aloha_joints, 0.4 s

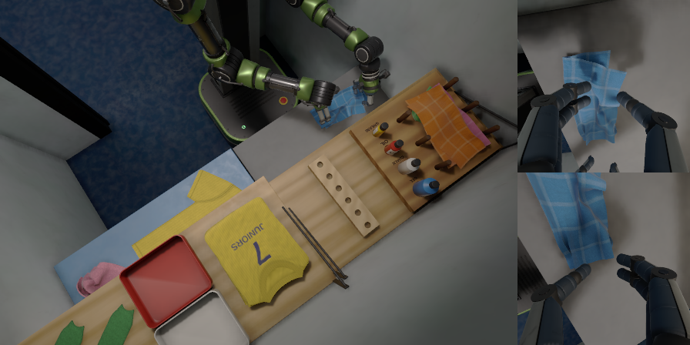R joints -36 8 91 22 -107 50, 438 70 57, 33 9 -94, 93 -21 31, 37, tips 0 -27 146, 12 26 147, -12 26 147. L joints 8 -11 109 15 -59 155, 470 250 59, 5 1 -100, 97 -23 4, 36, tips 0 27 145, 12 -26 147, -12 -26 147. Torso joints 619. Base. Camera 700 -405 1376, -16 10 -98, 57 82 0
[0.135, -0.184, 1.904, 0.270, -1.026, 2.707, 0.29, 0.000, 0.027, 0.145, 0.012, -0.026, 0.147, -0.012, -0.026, 0.147, -0.637, 0.136, 1.586, 0.388, -1.868, 0.865, 0.29, 0.000, -0.027, 0.146, 0.012, 0.026, 0.147, -0.012, 0.026, 0.147, 0.619, 0.000, 0.000, 0.000]

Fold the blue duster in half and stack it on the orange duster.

[0.131, -0.113, 1.757, 0.334, -1.020, 2.603, 0.29, 0.000, 0.028, 0.145, 0.012, -0.026, 0.147, -0.012, -0.026, 0.147, -0.595, 0.284, 1.301, 0.433, -1.943, 0.817, 0.29, 0.000, -0.027, 0.146, 0.012, 0.027, 0.147, -0.012, 0.027, 0.147, 0.619, 0.000, 0.000, 0.000]
